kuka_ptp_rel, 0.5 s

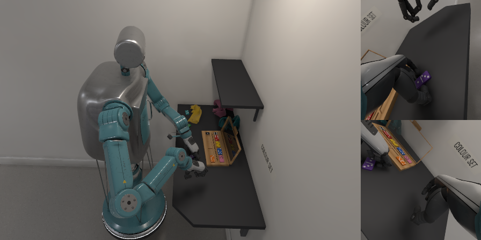R joints 25 57 -44 132 26 -69 47, 402 -216 73, 0 0 -100, 97 25 0, 23, tips 16 21 106, 16 73 108, 6 44 74. L joints 28 16 -59 107 12 -69 23, 388 -22 -1, 0 0 -100, -76 65 0, 23, tips 16 -21 107, 16 -73 108, 7 -44 74. Torso joints 308. Base. Camera 322 -902 961, 0 79 -61, 100 2 3

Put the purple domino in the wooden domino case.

R: GRIP(22.8)
L: GRIP(15.3)
L: SET_thumb({thumb_x 1.1, thumb_y -5.2, thumb_z 0.0})
L: SET_index({index_x 1.5, index_y 5.0, index_z 0.1})
